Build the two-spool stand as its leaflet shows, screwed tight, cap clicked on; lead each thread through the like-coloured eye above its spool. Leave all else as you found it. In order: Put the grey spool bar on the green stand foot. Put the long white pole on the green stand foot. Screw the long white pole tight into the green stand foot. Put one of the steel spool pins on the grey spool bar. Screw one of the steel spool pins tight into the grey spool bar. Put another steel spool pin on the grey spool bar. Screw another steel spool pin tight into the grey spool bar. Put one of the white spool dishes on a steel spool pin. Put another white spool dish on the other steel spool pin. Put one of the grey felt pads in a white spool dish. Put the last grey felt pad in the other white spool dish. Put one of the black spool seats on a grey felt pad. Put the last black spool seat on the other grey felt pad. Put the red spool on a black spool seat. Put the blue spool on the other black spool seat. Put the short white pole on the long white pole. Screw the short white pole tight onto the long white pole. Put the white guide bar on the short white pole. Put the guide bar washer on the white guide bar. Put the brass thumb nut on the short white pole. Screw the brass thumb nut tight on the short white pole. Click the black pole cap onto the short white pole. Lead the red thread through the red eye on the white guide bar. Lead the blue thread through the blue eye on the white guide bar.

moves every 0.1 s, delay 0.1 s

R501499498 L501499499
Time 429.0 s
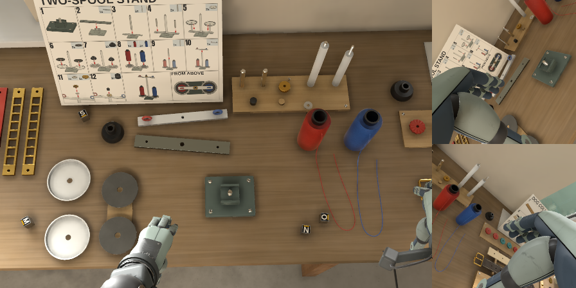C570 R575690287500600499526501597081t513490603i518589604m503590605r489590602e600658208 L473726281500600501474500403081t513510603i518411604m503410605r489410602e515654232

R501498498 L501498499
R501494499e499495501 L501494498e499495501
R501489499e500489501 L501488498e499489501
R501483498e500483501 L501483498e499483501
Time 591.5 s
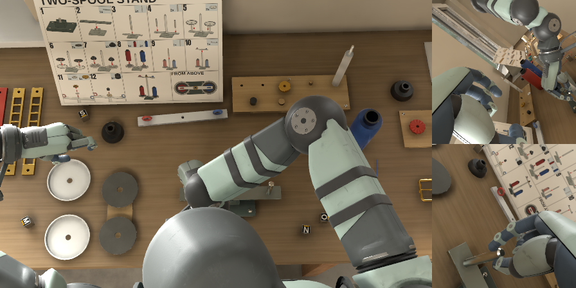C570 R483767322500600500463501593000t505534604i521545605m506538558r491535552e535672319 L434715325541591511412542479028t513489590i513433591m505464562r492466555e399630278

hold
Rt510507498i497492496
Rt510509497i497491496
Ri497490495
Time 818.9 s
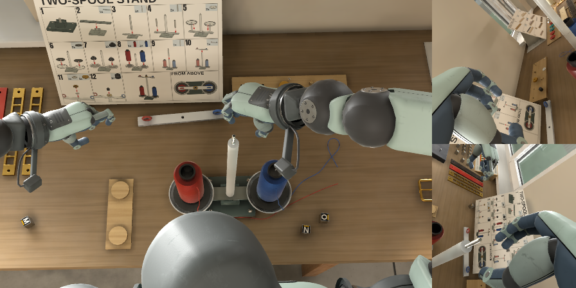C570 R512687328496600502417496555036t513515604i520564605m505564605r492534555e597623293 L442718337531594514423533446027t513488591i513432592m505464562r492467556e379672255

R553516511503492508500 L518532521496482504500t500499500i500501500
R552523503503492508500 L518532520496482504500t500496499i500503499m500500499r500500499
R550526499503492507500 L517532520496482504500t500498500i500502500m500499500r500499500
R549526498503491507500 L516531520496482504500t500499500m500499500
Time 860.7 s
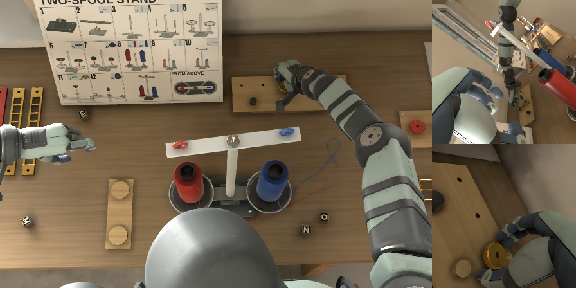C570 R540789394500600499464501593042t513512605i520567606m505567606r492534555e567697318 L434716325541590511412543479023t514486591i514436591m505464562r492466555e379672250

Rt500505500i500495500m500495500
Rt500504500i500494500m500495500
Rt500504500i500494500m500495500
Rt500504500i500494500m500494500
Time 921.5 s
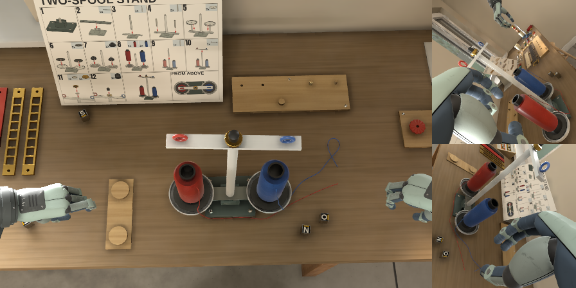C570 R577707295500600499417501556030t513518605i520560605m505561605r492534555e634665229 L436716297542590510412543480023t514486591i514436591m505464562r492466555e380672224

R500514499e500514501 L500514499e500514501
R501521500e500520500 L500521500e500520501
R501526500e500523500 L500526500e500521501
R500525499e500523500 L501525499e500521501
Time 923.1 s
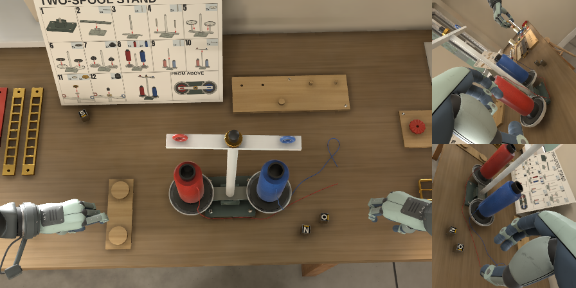C570 R577733295500600499417501556030t513518605i520560605m505561605r492534555e634691229 L436742297542590510412543480023t514486591i514436591m505464562r492466555e380698224

hold
Lt500501504i499497505
Lt501508511i498488512
Lt502517513i499480512
Lt500522508i501482507
Lt499516503i501490502
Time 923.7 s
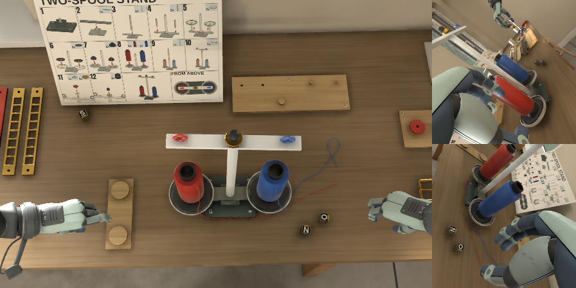C570 R577733295500600499417501556030t513518605i520560605m505561605r492534555e634691229 L436742297542590510412543480037t515493601i512424603m505464562r492466555e380698224

Lt498509500i501494500
hold
Lt499502500
hold
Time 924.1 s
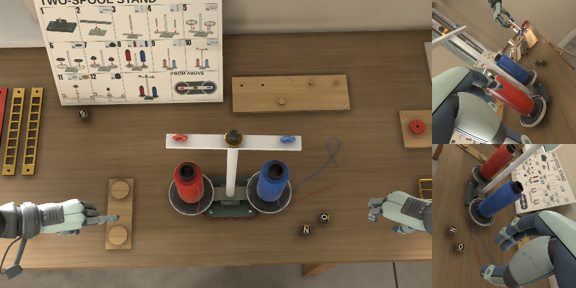C570 R577733295500600499417501556030t513518605i520560605m505561605r492534555e634691229 L436742297542590510412543480060t513511603i513413604m505464562r492466555e380698224

Ri500501500
Rt500497501i500506502m499495498
Rt500488501i498515502m499483487
Rt500478500i497523500m499479473
Rt500475498i496522497m500482463
Ri495515497m501491473
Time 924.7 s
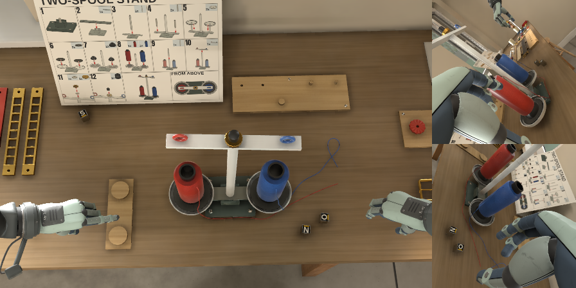C570 R577733295500600499417501556044t513503606i518578607m504541586r492534555e634691229 L436742297542590510412543480060t513511603i513413604m505464562r492466555e380698224

Ri496507498
Rm501499495
Rm500501496
Rm500501497
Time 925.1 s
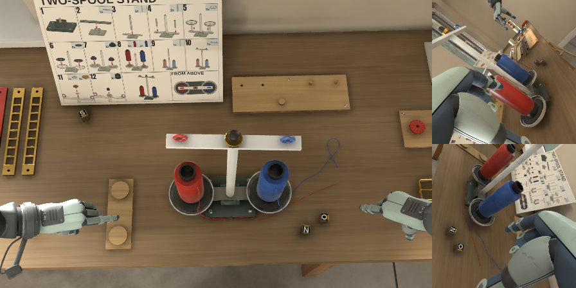C570 R577733295500600499417501556060t512490603i513589604m505536565r492534555e634691229 L436742297542590510412543480060t513511603i513413604m505464562r492466555e380698224

hold
hold
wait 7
R500507504500503500500t500502501i499498501
R499515510500506500500t500506501i499494501
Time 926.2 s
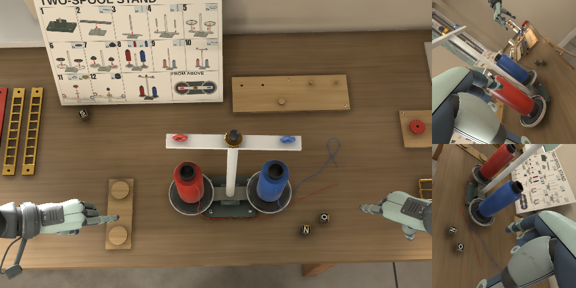C570 R577733295500600499418500557061t513490603i513589604m505537562r492534555e634691229 L436742297542590510412543480060t513511603i513413604m505464562r492466555e380698224

R497525518500509500500t500508500i499491499
R495532524500512500500t500510496i500490495
R495537528501514500500t500509493i500490490
R495538529501515500500i500491488
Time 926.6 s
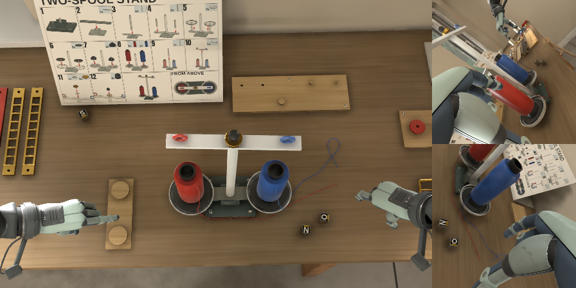C570 R575745304500600498427501568046t512499603i512577602m505537562r492534555e633688233 L436742297542590510412543480060t513511603i513413604m505464562r492466555e380698224

R495539529501515500500t501500495i501491491
R495540530501515500500t495494494i501491496
R495540530501516500500t498495491i501490499
R494539529501516500500t499499488i501489500
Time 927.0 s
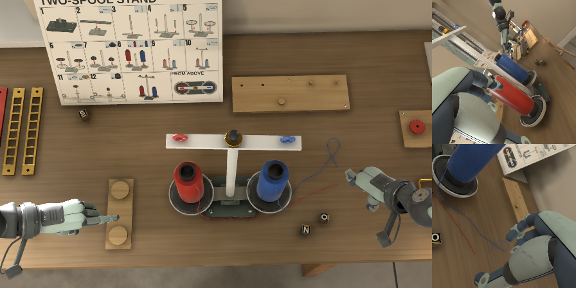C570 R573764318501600498446502584032t513506600i513563592m505537562r492534555e627682251 L436742297541590510412543480060t513511603i513413604m505464562r492466555e380698224

R494537528501514501500t499505491i501489500
R495533526501513501500t500508494i500495500e481514534
R497525519501510500500t501510497i501496500
R498516512501507500500t501510499i500498500
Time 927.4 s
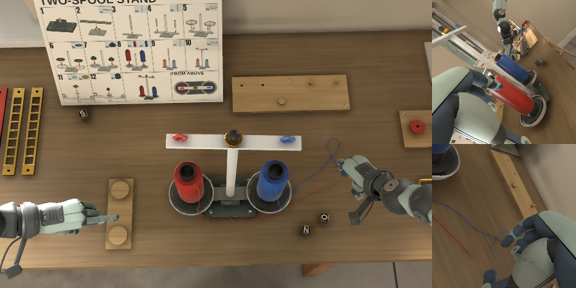C570 R571777328500600498461502592022t513511591i514555592m505537562r492534555e620685263 L436742297542590510412543480060t513511603i513413604m505464562r492466555e380698224

R499507505t501510499
Rt501510500
Rt500500499i500497499
Rt500498500i500500499
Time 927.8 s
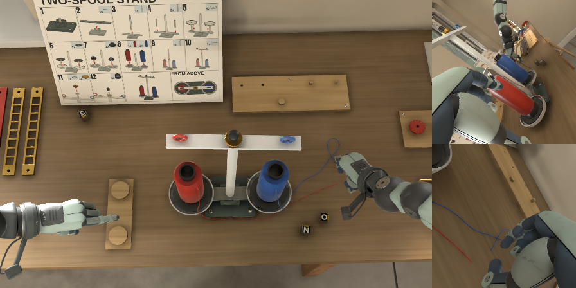C570 R570780330500600499465501594009t514523591i515553592m505537562r492534555e618687267 L436742297542590510412543480060t513511603i513413604m505464562r492466555e380698224

Rt501500500i500501500
Rt501503500i500501500
Rt501504500
Rt500502499i500497499
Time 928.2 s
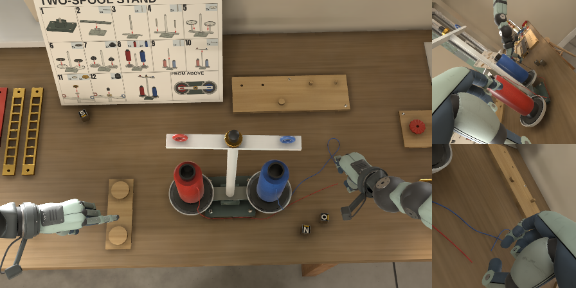C570 R570780330500600499465501594009t515524591i515553591m505537562r492534555e618687267 L436742297542590510412543480060t513511603i513413604m505464562r492466555e380698224

Rt500506498i501494498m500500498r500500498
Rt500502500i500501500m500500501r500500501
Ri500502501m500500501r500500501
hold
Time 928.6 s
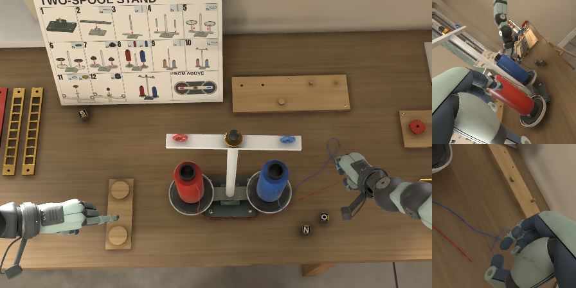C570 R570780330500600499465501594005t515527590i515552591m505537562r492534555e618687267 L436742297542590510412543480060t513511603i513413604m505464562r492466555e380698224

hold
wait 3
R497506498
R493513497500501500500
R490519496
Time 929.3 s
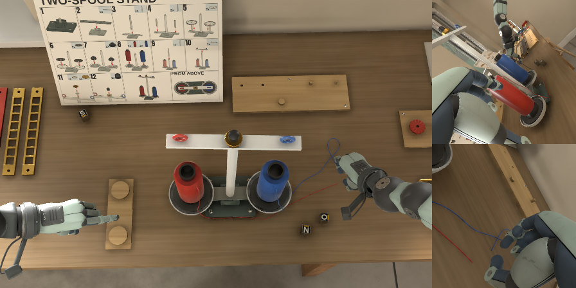C570 R570781330500600499465501594006t515526590i515552592m505537563r492534556e617688267 L436742297542590510412543480060t513511603i513413604m505464562r492466555e380698224

R488522495
R491522495
R495519497
R498515499
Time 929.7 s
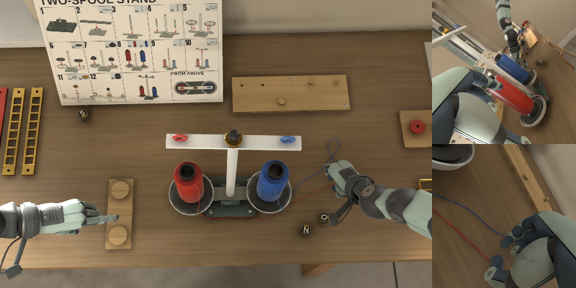C570 R565791328500600499466501594006t515526590i515552592m505537563r492534556e613693272 L436742297542590510412543480060t513511603i513413604m505464562r492466555e380698224

R500512499
R501507499
hold
hold
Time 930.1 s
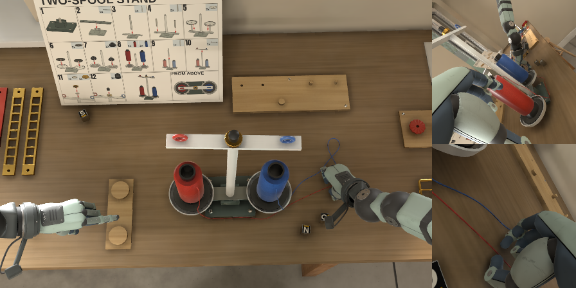C570 R565795328500600499466501594006t515526590i515552592m505537563r492534556e612695273 L436742297542590510412543480060t513511603i513413604m505464562r492466555e380698224

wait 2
R501500499
R501501499
R501502499500501500500
R500502499
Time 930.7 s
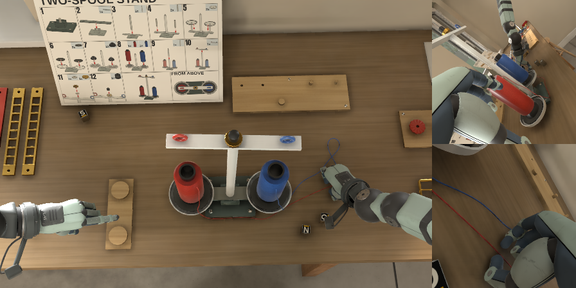C570 R565796328500600499466501594006t515526590i515552591m505537563r492534556e612696274 L436742297542590510412543480060t513511603i513413604m505464562r492466555e380698224

R500502499
R500499499
Ri499501501
hold
R501500499
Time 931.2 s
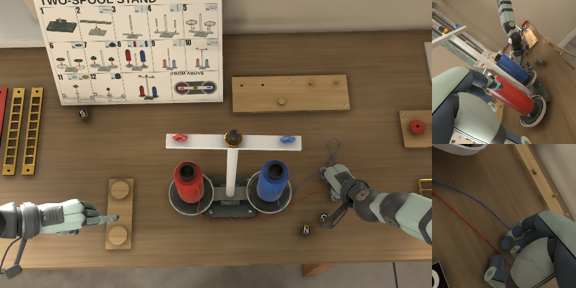C570 R565795328500600499466501594006t515526590i515552591m505537563r492534556e612696274 L436742297542590510412543480060t513511603i513413604m505464562r492466555e380698224

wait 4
Rt500504500i501496500
Rt500505500i501495500
hold
Rt500503500i500495500
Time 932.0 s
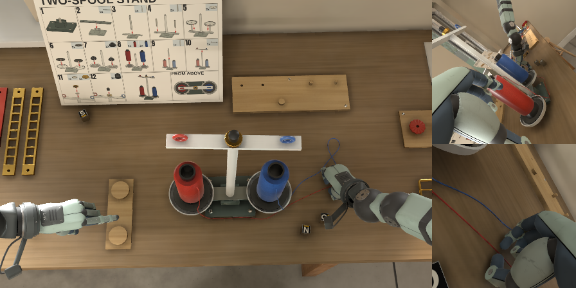C570 R565795328500600499466501594002t515529590i515550592m505537563r492534556e612696274 L436742297542590510412543480060t513511603i513413604m505464562r492466555e380698224

Rt500502500i500495500
Rt500502500
Rt500503500i501497500
R500501499t500504500i500498500
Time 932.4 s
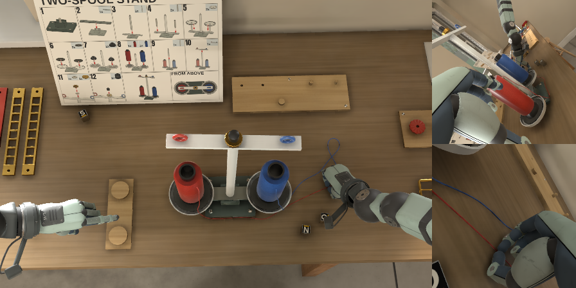C570 R565795328500600499466501594000t515532591i516544591m505537563r492534556e612696274 L436742297542590510412543480060t513511603i513413604m505464562r492466555e380698224

R500502499t500504500
Rt500501499
Rt501503498i501497498m500500497r500500498
R501502499i501496498
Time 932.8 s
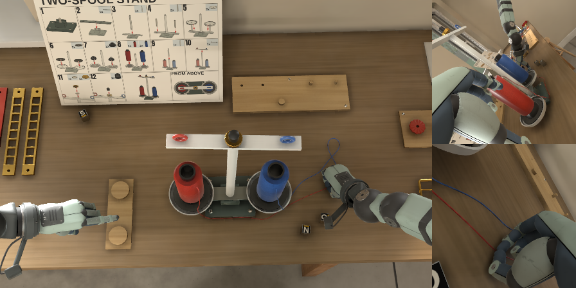C570 R565796328500600499467501594000t515534590i516543591m505537562r492534555e612696274 L436742297542590510412543480060t513511603i513413604m505464562r492466555e380698224

Rr500500497
Rm500500497
Rr500500498
Rm500500497r500500498
Rr500500498
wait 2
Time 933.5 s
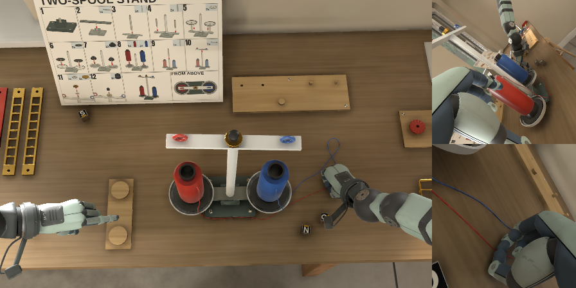C570 R565796328500600499467501594000t515534590i517543591m505537556r492534550e612696274 L436742297542590510412543480060t513511603i513413604m505464562r492466555e380698224

Rm500500499r500501499
R501500499
R501498499t500502499i500498499
R500496498m500500501
R500493499r500500501
R500491499t500501499m500500502
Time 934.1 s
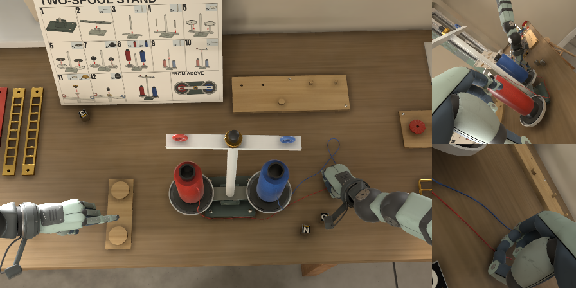C570 R565795328500600499466501594000t515534591i516543591m505537556r492535550e612695273 L436742297542590510412543480060t513511603i513413604m505464562r492466555e380698224

R500487499r500500502
R501482499m500500502
R501480499i500499500
R501482499
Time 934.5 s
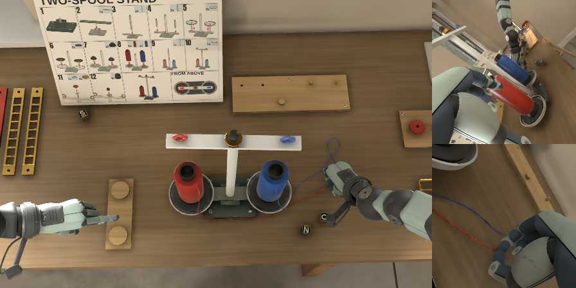C570 R565789328500600499466501594000t515533590i516542591m506537558r492535552e613692272 L436742297542590510412543480060t513511603i513413604m505464562r492466555e380698224

R500488499m500500501r500500501
R500495500
hold
hold
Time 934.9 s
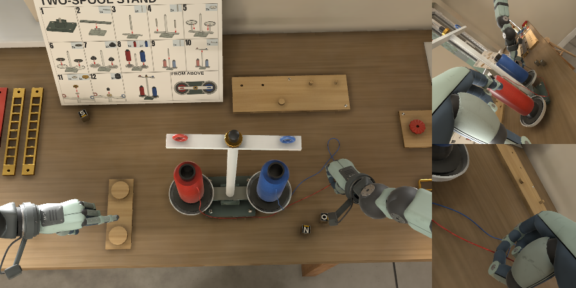C570 R565785328500600499466501594000t515533590i516542591m506537559r492535553e614689271 L436742297542590510412543480060t513511603i513413604m505464562r492466555e380698224

hold
hold
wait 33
R497494491 L505493504500501499500t500494501i499502500
R494487481 L510486509500502497500t500491501i499505501
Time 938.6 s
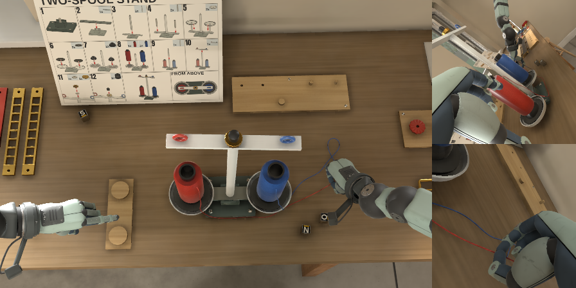C570 R565785328500600499467501594000t515533590i516542592m506537559r492535553e614689271 L436741297542590510412543480060t513511603i513413604m505464562r492466555e380698224

R492479471 L517478516499503496500t500488501i500508501
R489474463 L522472521499504495500t500489501i500508500
R484470459m500500501e509487485 L525467525499505494500t500489500i500506499
R479469459 L525466526499505493500t500488500
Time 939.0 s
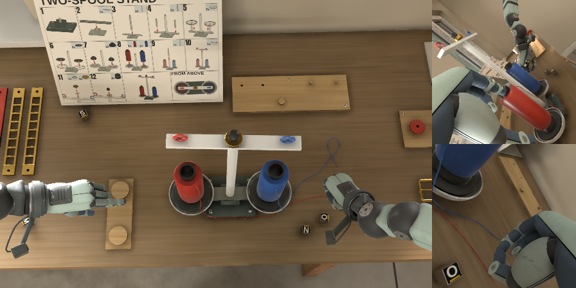C570 R560775315500600499467501594000t515533590i516543592m506537559r492535553e618684266 L444731305548588507414548484041t513498605i513424607m505464562r492466555e382691232

R474468462 L525466526499504493500t500489500i500504499
R474468468500499500500 L525466527499504493500t500490500i500507500
R485471492502496498500 L525466527499505492500t500491500i500510500
R499476518503492497500 L526466526499505492500t500492500i500511500
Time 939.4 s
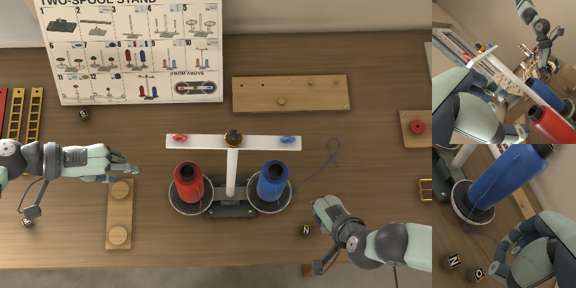C570 R550762301500600500465500594000t515533590i516543592m506536560r492535553e616675265 L454717317556583501418556489025t513485605i513431606m505464562r492466555e386683245

R509482537504489496500 L527465526499505493500t500491500i500511500
R512485542506488496500 L528465527499504493500t500497500i500511500
R502482531507486496500 L527466527499504493500t500496500i500507500
R487475515508484495500 L525466526499504493500t500499499i500504499
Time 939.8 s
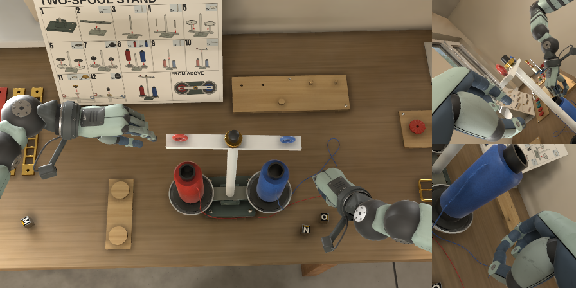C570 R553755316506600508451496587000t515533590i516543592m506536560r492535553e616672262 L466702329564576495423564494011t513477605i513444606m505464562r492466555e394682260

R472469498508483495500e490485504 L523468524499504493500t500493498i501507498m500500499r500500499
R463466486508483495500e484481506 L520471522499504494500t500498500i500502500m500499500r500500501
R460466481508484494500 L516478516499503496500t500498500i500503500r500500501
R460466480508484494500 L512485510500502497500t501495499i501506498m500500499r500500499
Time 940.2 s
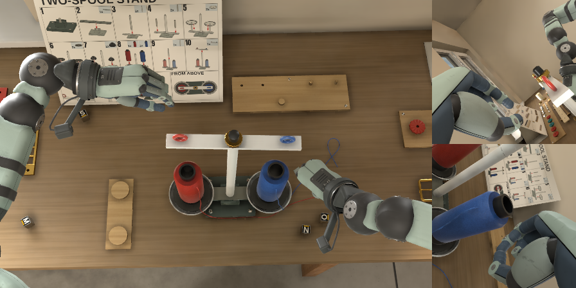C570 R539740315510597523429491569000t515533590i516543592m506536560r492535553e610663264 L476688339570570489429571497005t513473604i513449605m505463562r492466556e408683275

R460465480508483495500 L506492504t500501500i500499500m500500501r499500500
R459465480508483495500 Lr500501500
R459466480508484495500 Lm500500501r500500501
R460466480508484495500
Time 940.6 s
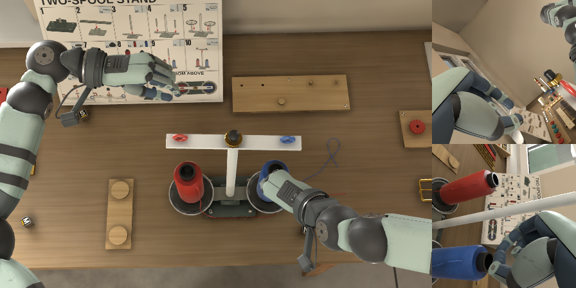C570 R525727309511593535415490551000t515533590i516543592m506536560r492535553e602653264 L477686341571569489430572498004t513473604i513449605m505463563r491467555e411683277

R460466481508483495500 L500499499
R460468484508483495500e474481496
R459471491508483495500e473487502
R458476500508483495500e472492506
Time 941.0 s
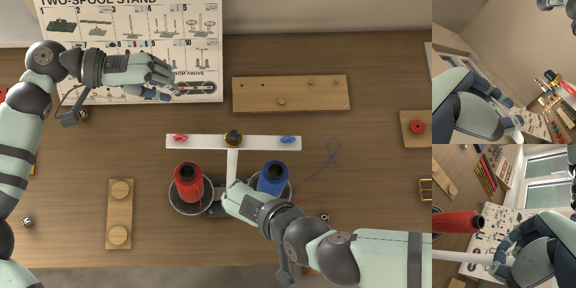C570 R505712302507587549403493525000t515533590i516543592m506536560r492535553e587641261 L477686341571569489430572498006t513474604i513448605m505463563r492466556e411683277

R456481510508484495500e469497512
R457486517508484495500
R463487519506486496500
R473486518505490497500
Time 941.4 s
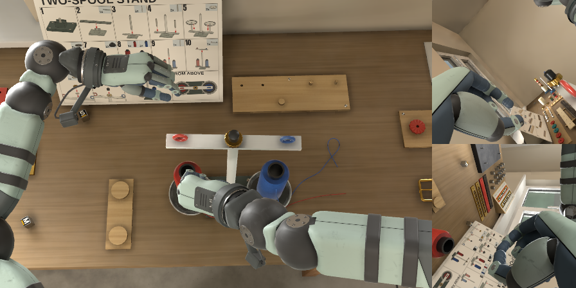C570 R487705309501581559400499502000t515533590i516543592m506536560r492535553e574640266 L477686341572569489430572498006t513474604i513448605m505463563r492466556e411683277

R486484514503495499500
R496485509502498500500
R501490504
R502496501500500500500
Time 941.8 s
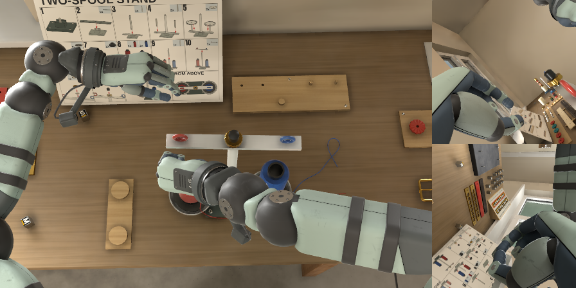C570 R482700314499579561400501497000t515533590i516543592m506536560r492535553e571640266 L477686341571569489430572498006t513474604i513448605m505463563r492466556e411683277

hold
hold
R501502489
R503505478
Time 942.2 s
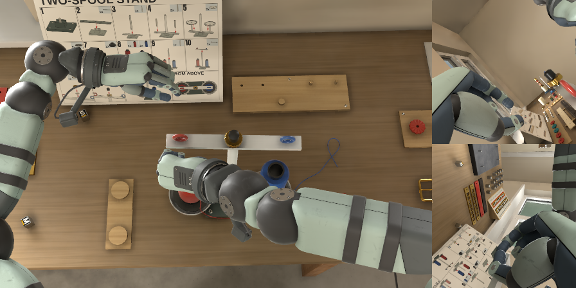C570 R482700314499579561400501497000t515533590i516543592m506536560r492535553e571639266 L477686341571569489430572498006t513474604i513448605m505463563r492466556e411683277

R508515471499504501500t500499500i500501499r500499501
R515526472497508503500t500496500i499506500m500500502r500499502
R522537486495511504500t500493501i499509500r500499503
R529543503493514505500t500494500i499508500r500500502e509517518
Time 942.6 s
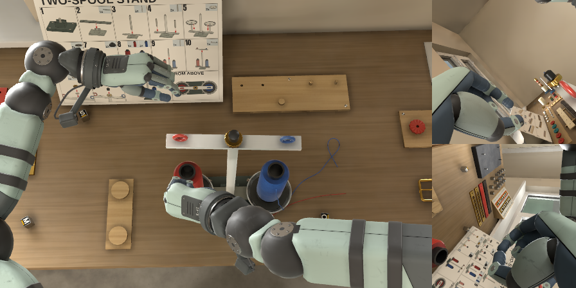C570 R487708303501581559400498505000t515531590i516546591m506536561r492534554e572638264 L477686341572569489430572498006t513474604i513448605m505463563r492466556e411683277

R535542512493516506500t500496500e515521520
R540537515493517506500e521522516
R544529516493517505500e529521510
R548523516493516505500
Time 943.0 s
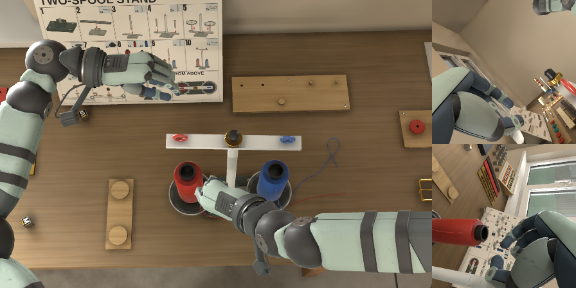C570 R502725308508587549405492529005t515526590i515552591m506536562r492534556e579645271 L477686341571569489430572498006t513474604i513448605m505463563r492466556e411683277

R550518517493515505500
R552516519494515505500
R552516520494516505500
R551516519493516505500 L501500499
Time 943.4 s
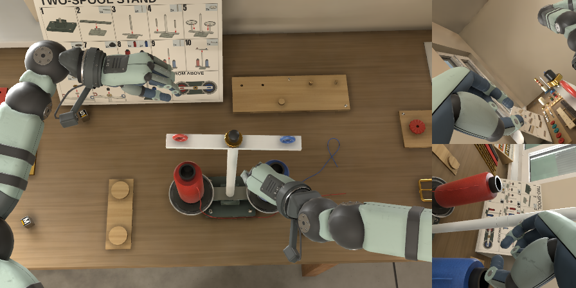C570 R523734316511592538414489550006t515526590i515552591m506536562r492534556e595654270 L477686341571569489430572498006t513474604i513448605m505463563r492466556e411683277

R550518518493516505500
R549521516493516505500e531527489
R547526514493516505500
R545530511493517505500
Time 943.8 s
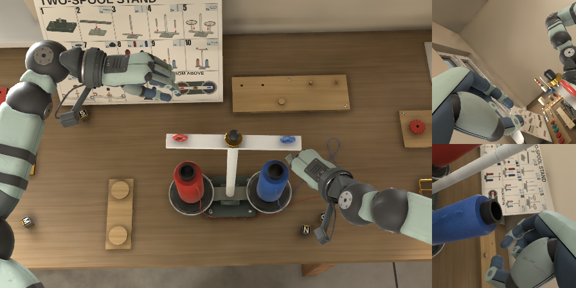C570 R544742323511596525429490570006t515526590i515552591m506536562r492534556e610664265 L477686341571569489430572498006t513474604i513448605m505463563r492466556e411683277

R541535507493518506500
R537538504493518506500
R534542501493517505500
R531545499493517505500
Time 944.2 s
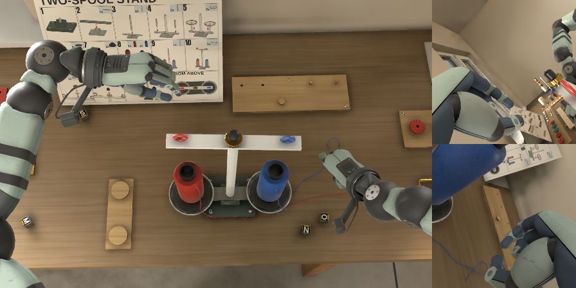C570 R560758326508599512450493587006t515526590i515552591m506536562r492534556e618674262 L477686341571569489430572498006t513474604i513448605m505463563r492466556e411683277

R528544498493516505500
R526541498494515505500e505523501
R520531498495512504500
R514521498497508503500
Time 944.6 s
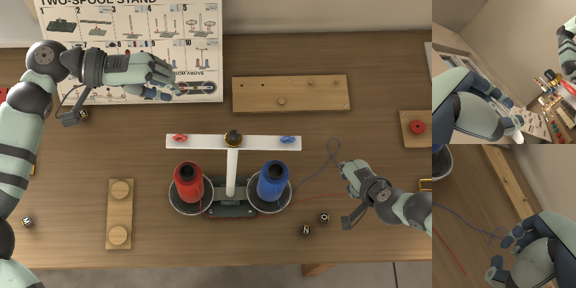C570 R572776325502600501472500596006t515526590i515552591m506536562r492534556e621684262 L477686341571569489430572498006t513474604i513448605m505463563r492466556e411683277

R506510498499504501500
R501503498
hold
hold
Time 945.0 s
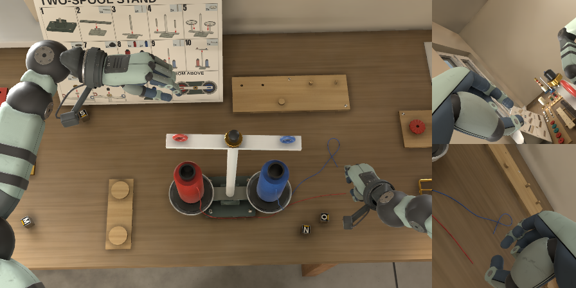C570 R574780324500600499477501597006t515526590i515552591m506536562r492534556e621687262 L477686341571569489430572498006t513474604i513448605m505463563r492466556e411683277

hold
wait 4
R496504499500502500500
R493511498500505500500
R489518497500508500500
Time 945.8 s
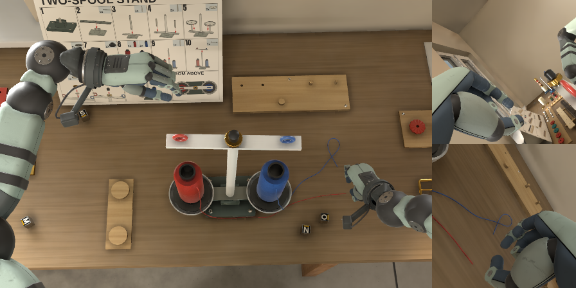C570 R573781324500600499479501598006t515526590i515552591m506536562r492534556e619688264 L478686341571569489430572498006t513474604i513448605m505463563r492466556e411683277

R487521497500509500500
R490521498500507500500
R495518499500505500500
R498515498
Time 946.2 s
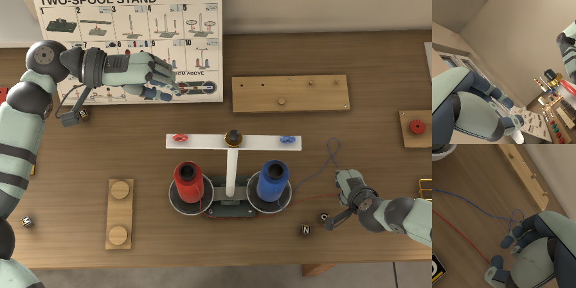C570 R569790324501600499490501599006t515526590i515552591m506536562r492534556e614692271 L477686341571569489430572498006t513474604i513448605m505463563r492466556e411683277

R499512498
R500508499
hold
hold
